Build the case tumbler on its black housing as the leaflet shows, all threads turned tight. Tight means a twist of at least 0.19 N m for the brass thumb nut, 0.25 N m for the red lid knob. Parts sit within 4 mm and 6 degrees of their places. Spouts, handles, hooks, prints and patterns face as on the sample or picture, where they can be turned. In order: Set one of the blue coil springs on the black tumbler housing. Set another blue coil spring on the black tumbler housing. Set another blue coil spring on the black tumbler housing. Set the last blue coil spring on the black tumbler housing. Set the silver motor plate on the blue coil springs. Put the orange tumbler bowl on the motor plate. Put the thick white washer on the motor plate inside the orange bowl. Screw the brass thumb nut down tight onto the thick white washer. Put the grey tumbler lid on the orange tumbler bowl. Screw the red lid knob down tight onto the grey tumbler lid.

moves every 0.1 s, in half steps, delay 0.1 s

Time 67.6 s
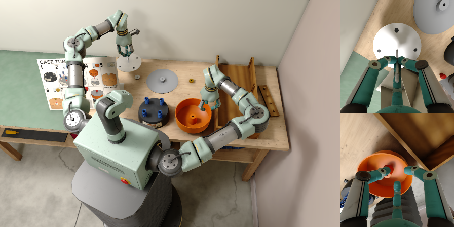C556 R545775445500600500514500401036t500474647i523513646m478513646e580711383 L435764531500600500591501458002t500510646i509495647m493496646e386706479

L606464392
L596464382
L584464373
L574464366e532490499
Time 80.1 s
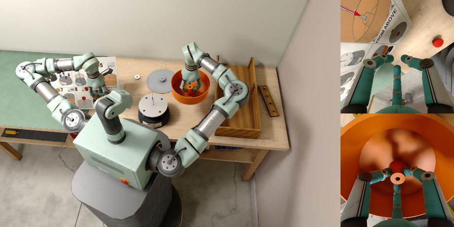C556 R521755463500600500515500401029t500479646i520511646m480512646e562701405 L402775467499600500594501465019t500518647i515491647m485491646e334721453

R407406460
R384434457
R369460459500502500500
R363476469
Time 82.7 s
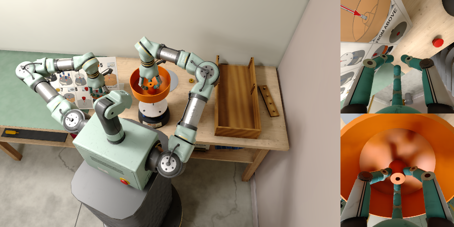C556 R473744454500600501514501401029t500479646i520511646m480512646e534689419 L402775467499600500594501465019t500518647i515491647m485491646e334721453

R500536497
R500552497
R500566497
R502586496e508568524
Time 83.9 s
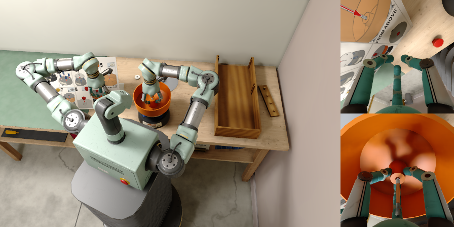C556 R473773455500600501514501401029t500479646i520512646m480512646e537710426 L402775467499600500594501465019t500518647i515491647m485491646e334721453

hold
R500500497t500510496i485492493m514493494
R500500497500498500500t500500501i499500500m501500500
Rt500498500i501501500m499501500
R499498496500496500500t500498500i502501500m498501500
R499488496500500500500t500497499i502502500m497502500
R500474497500502500500t500492500i506504500m493504500
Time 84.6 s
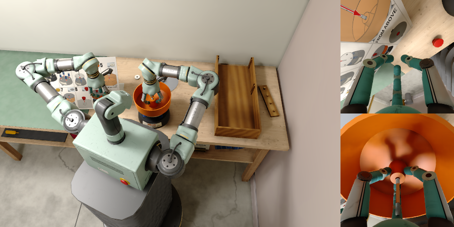C556 R473773455500600501515501401034t500476647i522513647m478513647e537710426 L402775467499600500594501465019t500518647i515491647m485491646e334721453

R500450497t500492500i506504500m494503500
R503430498i504502500m496502500
R508408497
R521398494
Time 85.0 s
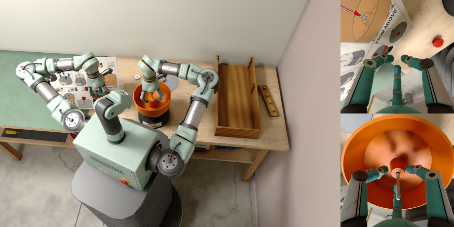C556 R473766455500600500514500401048t500468647i528516647m472516647e537705425 L402775467499600500594501465019t500518647i515491647m485491646e334721453

R556408490
R593432487
R625470485
R638502486
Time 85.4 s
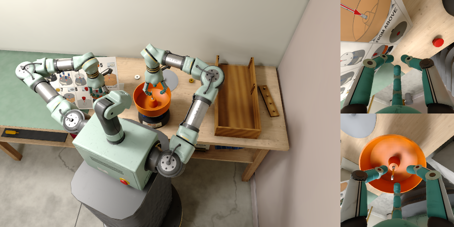C556 R480751454500600501514501401049t500467647i528516647m472516647e542695418 L402775467500600500594500465019t500518647i515491647m485491646e334721453

R640528492
R637540499499500498500
R635544505
R632544512
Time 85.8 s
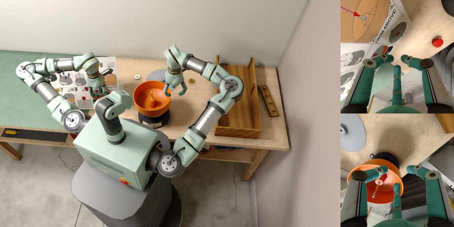C556 R505754453499600500514500401049t500467647i528516647m472516647e558697407 L402775467499600500594501465019t500518647i515491647m485491646e334721453

R633546519
R632546525
R631548531
R627548534
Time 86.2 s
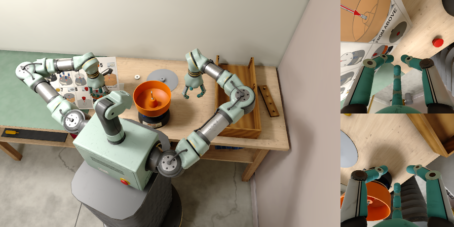C556 R528762456500600500514500401049t500467647i528516647m472516647e568703398 L402775467499600500594501465019t500518647i515491647m485491646e334721453

R614546534
R597542532
R568536524
R544530514
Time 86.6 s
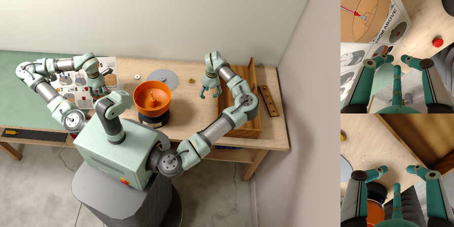C556 R548771463500600500514500401049t500467647i528516647m472516647e572708396 L402775467499600500594501465019t500518647i515491647m485491646e334721453

R522516506
hold
R502498499
hold
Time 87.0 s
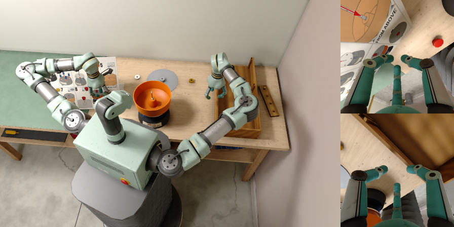C556 R554775465500600500514500401049t500467647i528516647m472516647e572711396 L402775467499600500594501465019t500518647i515491647m485491646e334721453

hold
hold
hold
R499498498
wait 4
B500499505
B499497513
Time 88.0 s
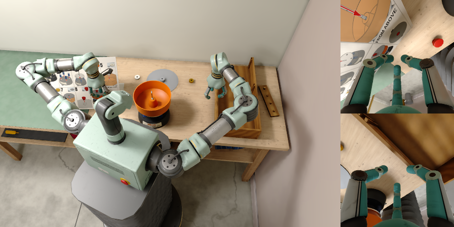C556 R554775465500600500514500401049t500467647i528516647m472516647e572711397 L402775467499600500594501465019t500518647i515491647m485491646e334721453

B499494523
B499491533
B499488542
B498486551
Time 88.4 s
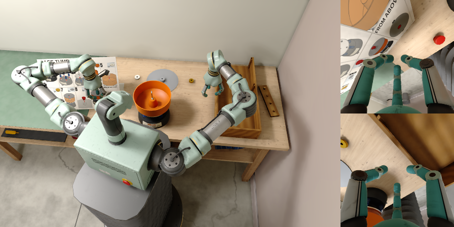C556 R549775470500600500520500402049t500467647i528516647m472516647e572711403 L397775463499600500595500470019t500518647i515491647m485491646e330721445

B498485558
B498483565
B498481571
B498480577
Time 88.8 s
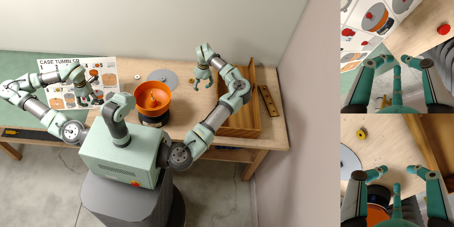C556 R536775482500600500535500406049t500467647i528516647m472516647e568711419 L387775450499600500599501486019t500518647i515491647m485491646e323721422

B498479581
B498478584
B498477585
B498477586
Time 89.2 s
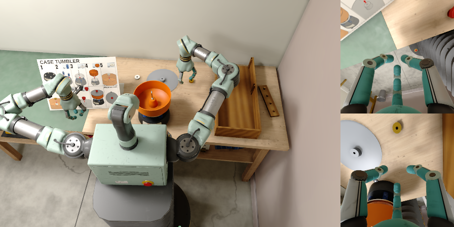C556 R513775495500600500556500417049t500467647i528516647m472516647e559711442 L375775431500600500600500509019t500518647i515491647m485491646e320721389

B498477585
B498478584
B498479581
B498480577
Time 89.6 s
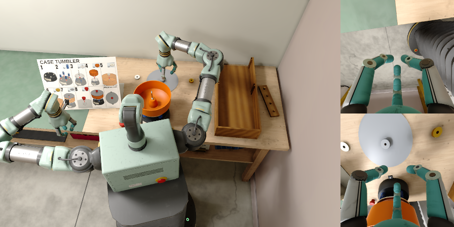C556 R486775503500600500574500433049t500467647i528516647m472516647e544711463 L369775407500600500594500533019t500518647i515491647m485491646e325721353

B498481572
B498482566
B498484559
B498487552
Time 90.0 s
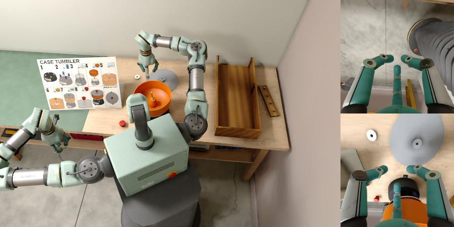C556 R462775505500600500586500450049t500467647i528516647m472516647e527711477 L367775386500600500585500552019t500518647i515491647m485491646e336721324

B498489543
B499491534
B499493524
B499496515
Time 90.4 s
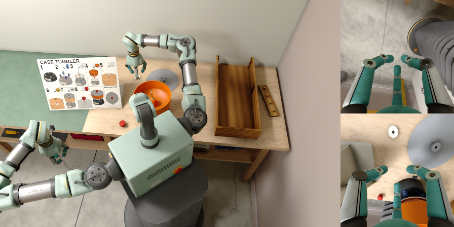C556 R448775503500600500592500461049t500467647i528516647m472516647e516711484 L369775373500600500578500563019t500518647i515491647m485491646e346721307

hold
hold
hold
hold
